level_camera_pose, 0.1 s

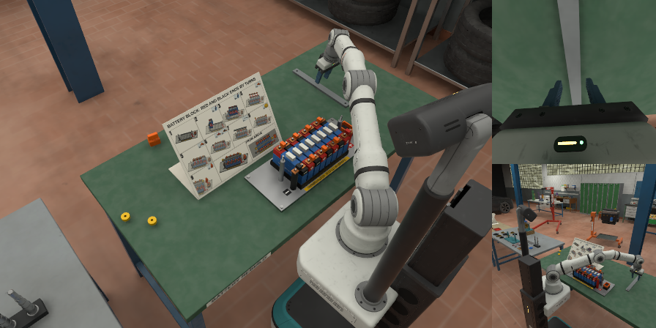R 331 1061 1402, -14 98 16, -77 -1 -64, 46. Base. Camera 1117, -1 76 65, 100 1 0
R583765600486598516423499436046 B500500500

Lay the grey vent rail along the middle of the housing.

R583766600486598516423499436046
